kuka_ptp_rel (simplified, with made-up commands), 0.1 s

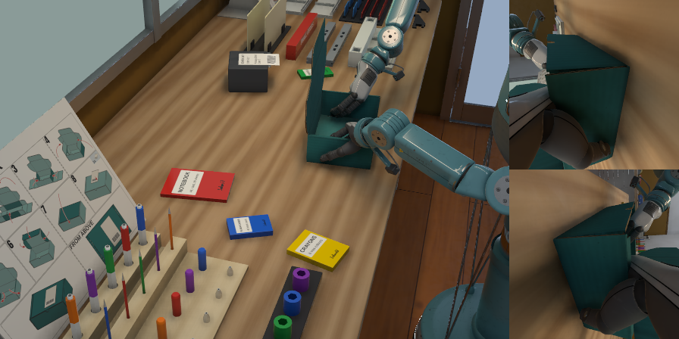R joints 95 36 -134 101 160 18 -120, 518 -128 20, 63 -3 -78, 5 100 0, 3, tips 15 37 123, 21 55 124, 4 56 124. L joints 23 24 -33 99 46 -44 -80, 530 96 24, 74 -3 -67, 3 100 0, 4, tips 15 -31 124, 19 -50 125, 5 -51 125. Torso joints 350. Base. Camera 471 1474 879, 14 -82 -55, -99 -17 1

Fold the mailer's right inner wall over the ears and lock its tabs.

R: GRIP(0.0)
R: SET_thumb({thumb_x 0.0, thumb_y 1.2, thumb_z -1.5})
R: SET_index({index_x -0.7, index_y -1.2, index_z -0.9})
L: GRIP(0.0)
